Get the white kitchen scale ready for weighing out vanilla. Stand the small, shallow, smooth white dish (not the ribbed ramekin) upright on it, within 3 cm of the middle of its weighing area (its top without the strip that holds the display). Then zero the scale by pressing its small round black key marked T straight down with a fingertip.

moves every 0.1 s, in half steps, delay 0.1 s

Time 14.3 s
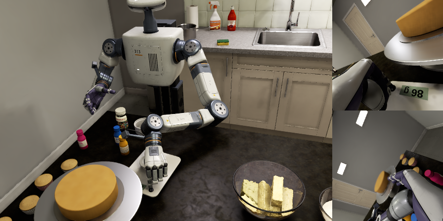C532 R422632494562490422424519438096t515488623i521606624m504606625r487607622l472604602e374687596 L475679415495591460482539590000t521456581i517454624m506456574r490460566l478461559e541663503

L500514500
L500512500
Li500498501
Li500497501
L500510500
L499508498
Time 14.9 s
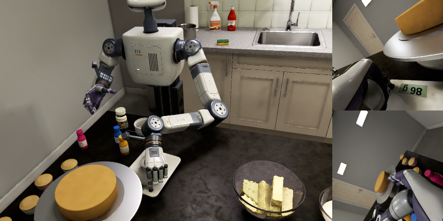C532 R422632495562490422424518438096t515488623i521606624m504606625r487607622l472604602e374687596 L475680416495591459482540590000t521456581i518453624m506456574r490460566l478461559e541664504

L499494498i500499500
L499474498i499500500
L503446501i499499500e504478485
L505420506i500501500e506468480
L506406513
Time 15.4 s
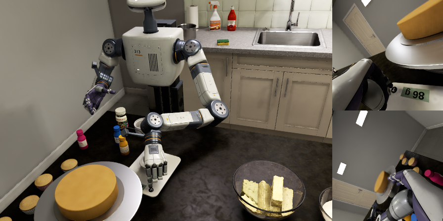C532 R422632494562490422424519438096t515488623i521606624m504606625r487607622l472604602e374687596 L475672416495591459482539590000t521456581i517451625m506456574r490460566l478461559e541660501

L509404514
L508414512
L507428510
L503444507
L503462505
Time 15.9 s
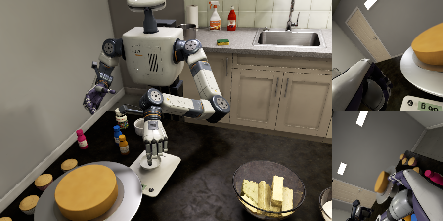C532 R422632494562490422424519438096t515488623i521606624m504606625r487607622l472604602e374687596 L477650419495591459482539590000t521456581i517452625m506456574r490460566l478461559e541652496

L501482502
hold
hold
hold
Li500499500
Lt500500507i499491502m500500504r500500501
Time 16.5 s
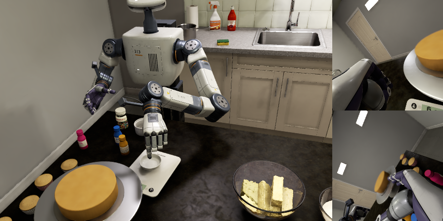C532 R422632494562490422424519438096t515488623i521606624m504606625r487607622l472604602e374687596 L477646419495591460482539590000t521456581i517452624m506456574r490460566l478461559e540651496

Lt498509529i498472505m499497521r500502513l500502506
Lt495533543i499455503m498477542r499488541l500499527
Lt495551533i504451498m498445544r498456553l497475546
Lt497545514i502468496m499448528r498439539l493445539
Lt499527500i504484496m500466508r499451514l492440515
